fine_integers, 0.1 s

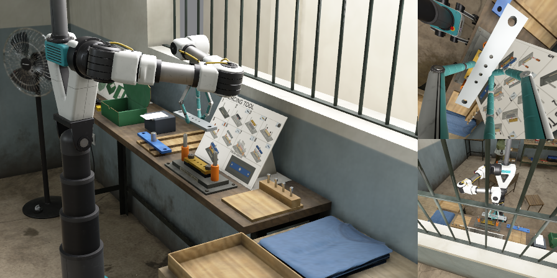R 486 -91 211, 0 0 -100, 99 -15 0, 34, tips 0 -38 199, 5 15 195, -6 15 195. Base. Camera -883 -1799 916, 60 72 -34, 77 -64 1
48569,-9069,21093,23764,20506,53,3384,0,-3788,19936,540,1496,19487,-599,1502,19502,0,0,0

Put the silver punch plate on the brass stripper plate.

46568,-14555,19274,23787,20550,-149,1886,0,-1112,19336,141,73,19087,-124,72,19104,4,3,0
